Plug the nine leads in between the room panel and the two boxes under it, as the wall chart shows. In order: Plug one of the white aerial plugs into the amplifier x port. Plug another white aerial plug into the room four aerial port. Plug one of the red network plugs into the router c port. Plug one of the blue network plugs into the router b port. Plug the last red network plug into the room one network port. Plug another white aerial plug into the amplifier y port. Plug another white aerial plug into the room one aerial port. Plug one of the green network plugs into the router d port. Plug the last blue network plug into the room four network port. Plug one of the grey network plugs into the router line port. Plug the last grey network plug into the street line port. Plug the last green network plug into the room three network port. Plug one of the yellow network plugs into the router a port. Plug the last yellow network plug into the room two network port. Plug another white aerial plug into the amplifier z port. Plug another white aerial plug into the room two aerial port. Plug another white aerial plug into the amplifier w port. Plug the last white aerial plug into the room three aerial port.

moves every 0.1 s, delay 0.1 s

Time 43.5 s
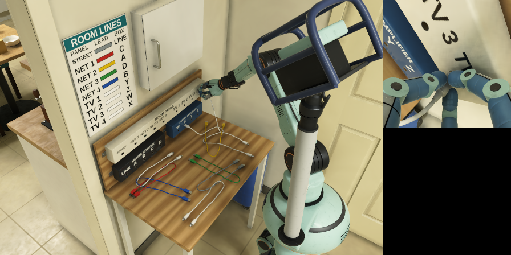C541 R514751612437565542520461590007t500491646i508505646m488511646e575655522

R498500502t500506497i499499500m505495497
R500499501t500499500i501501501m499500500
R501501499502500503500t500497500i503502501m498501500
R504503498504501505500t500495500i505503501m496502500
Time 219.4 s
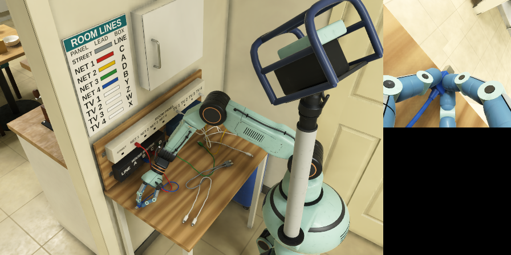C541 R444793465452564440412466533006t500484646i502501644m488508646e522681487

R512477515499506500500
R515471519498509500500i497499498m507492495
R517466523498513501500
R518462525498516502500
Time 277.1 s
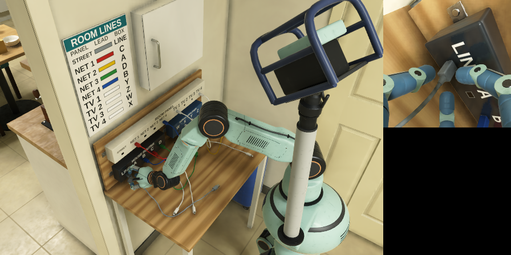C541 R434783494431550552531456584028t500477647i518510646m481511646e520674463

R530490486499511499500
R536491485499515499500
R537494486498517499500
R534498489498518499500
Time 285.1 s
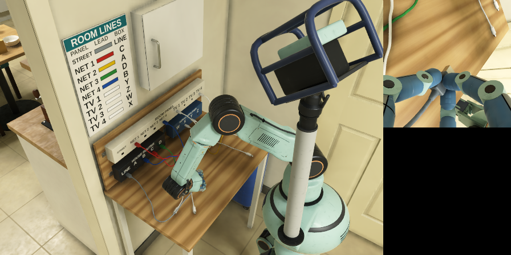C541 R507774484537562570592464484006t500485646i503501645m488508646e527661452

R475479499502482499500
R476480501502481499500
R476480502501481500500
R477482502501481500500
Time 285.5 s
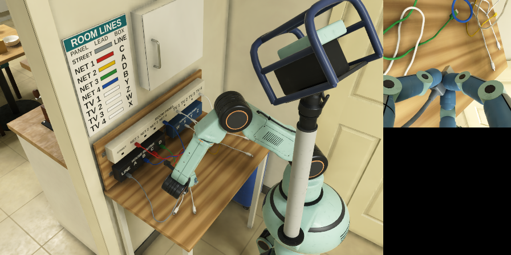C541 R496765484517560578592462509006t500485646i503501645m488508646e532656449

R477483502502481500500
R476484503502481500500
R475485503501481500500
R474486503501481500500t500509496m509490494
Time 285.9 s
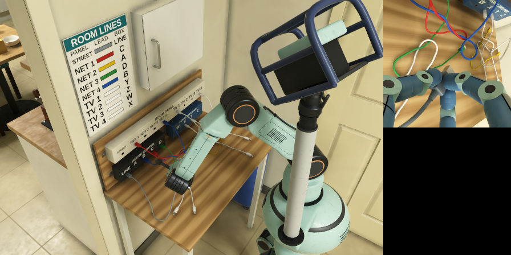C541 R483757485491558581585462537006t500485646i503501645m488508646e538649449

R474487503502482500500t500510495m510489493
R473489503502482501500t500511494i497498498m511488492
R473491503501481501500i496498498m512488491
R472493504501481501500
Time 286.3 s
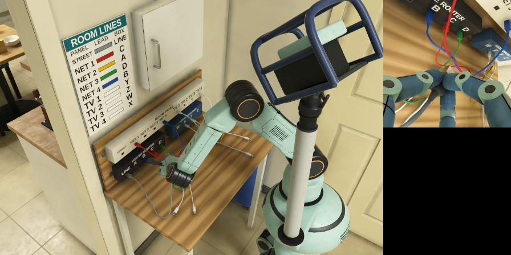C541 R472752486472557578574461555006t500485645i503501644m488508646e540647451

R469494504501482501500
R467496505501482501500
R464498505501481501500
R462500507501481501500
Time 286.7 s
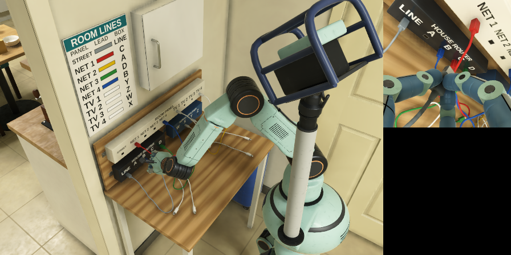C541 R455750488449555566554460574006t500485645i503501645m488508646e540647456

R460500508500482501500
R461500510500484501500
R466501511500487501500
R474502511500492501500
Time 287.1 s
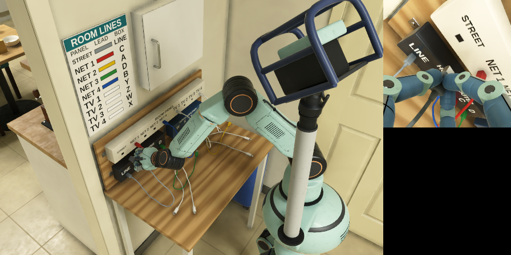C541 R439750491435554553535460584006t500485645i503501645m488508646e537650461

R481502509500496501500
R488502506
R493501504t500507497i499500500m508491494
R496500503
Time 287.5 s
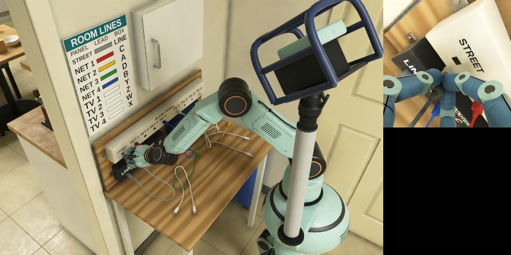C541 R433751494433554551533460585006t500485645i503501645m488508646e534653463

R499500501m509490494
hold
hold
hold
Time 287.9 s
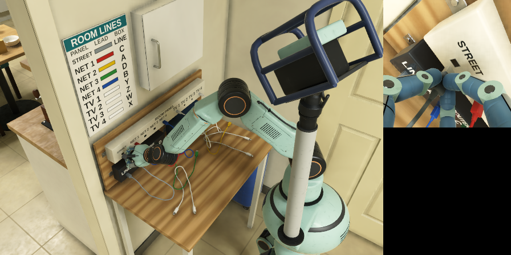C541 R432751495433554551533460585006t500485646i503502645m488508646e534653463

R497499502501498500500
R495499504502497499500
R496500504
R497500503
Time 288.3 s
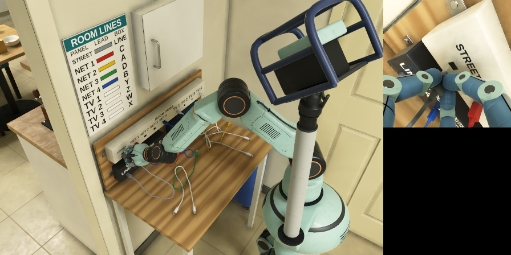C541 R431751496432554550530458586006t500485646i503502645m488508646e534654464

R497500503
R498501503
R498501502
R498500502
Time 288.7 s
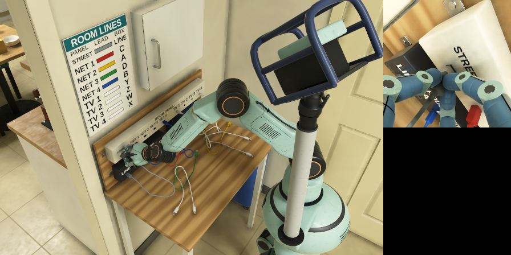C541 R430751497432553550530458586006t500485646i503502645m488508646e533654465

R497500502
R496500503
Rt499509496i499499499m510490493
Rt499510495i498498499m512489492
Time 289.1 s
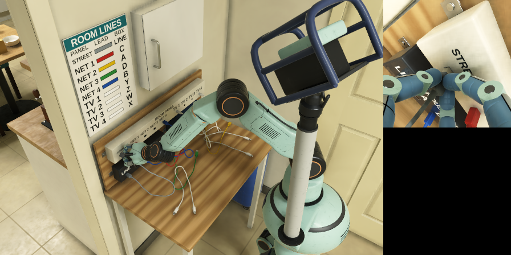C541 R429751497432553550530458586006t500485646i503502645m488507646e533655465

Rt499511494i497497498m513489491
Rt499511494
Rt499511495
Rt499511495
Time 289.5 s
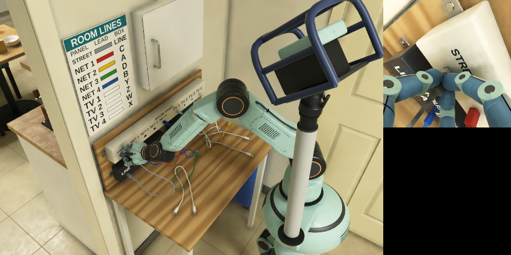C541 R429751497432553550530458586006t500485645i503501645m488507646e533655465

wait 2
R497502502
R496502503
R496503503
R497503503
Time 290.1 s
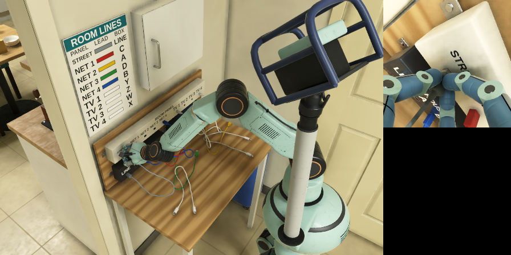C541 R429751498432553550530458586006t500485646i503501644m488507646e532655465

hold
hold
hold
R498501501t499508496i498498499m510492494
R500501500500500500500t500503499i499499500m504497498
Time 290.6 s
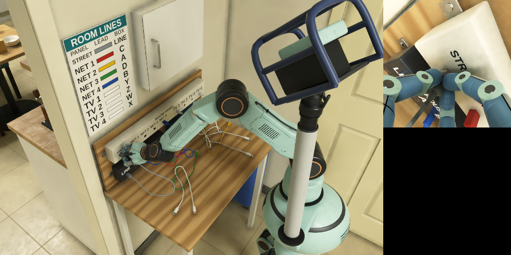C541 R429751498432553550530458586006t500485646i503501644m488507646e532655465

R502501498t500499500i501501500m499500500
R504502497501499501500t500497500i503502500m497501500
R506503495502499501500t500495500i504502500m496501500
R507503494501500501500
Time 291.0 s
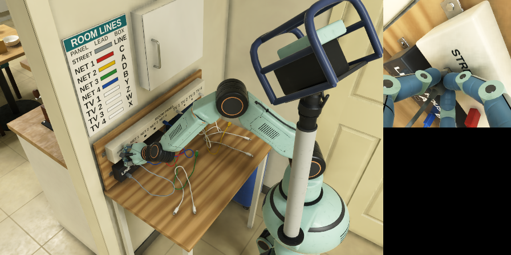C541 R430751497431552550530457585011t500482646i505503645m486509646e533655465

R505502496501500501500t500499500i502501500
R503501498501500501500t500502500m500500499
hold
Rt500502500
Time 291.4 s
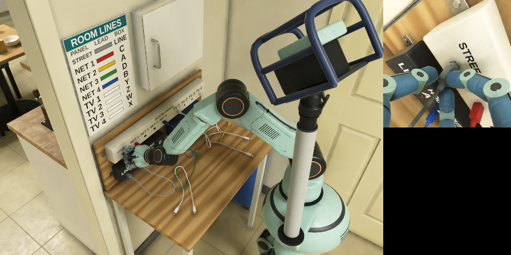C541 R432752495430550551530457585016t500480646i508504645m484509646e533654464

R500500499
Rm500500501
Rt500503501i498499502m502499502
hold
R501500500t500504500i497499501m504498500
Rt500505500i502502500m505497500
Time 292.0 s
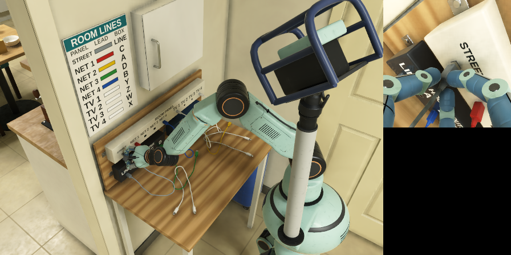C541 R432752495430550551531457585012t500484647i507504647m485509647e533654464

R500501500t500505500m505497499
R499500500t500504500m505497500
R499499501t500503498i494497497m505497497
R498499502t500504497i491494496m507495496
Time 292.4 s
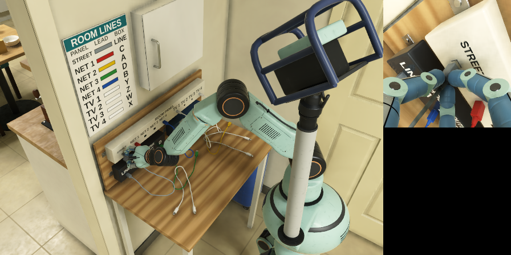C541 R432752495430551551530457585008t500488647i509505647m489507647e533654464

R496499503t500505497i490494496m508495495
R495499503i493496498
R493499505t500506498i495497498
R492500506
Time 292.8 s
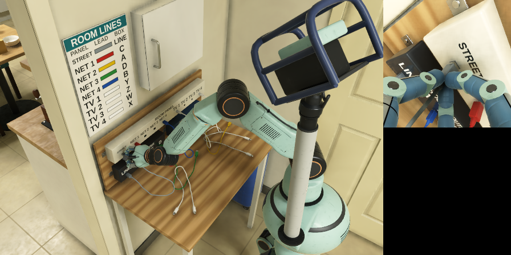C541 R432751495430551551530456585005t500488646i505503646m488505647e533654464

R492500507t500507497m510498496
R492500507
R492499507t500506497i494497496m509497496
R494498505
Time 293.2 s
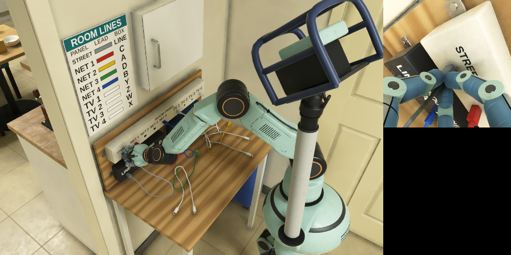C541 R430751496430551551530457585005t500488646i505502646m488505647e533655464

R494498505
R496500504
R498501502i495498498
R499501501
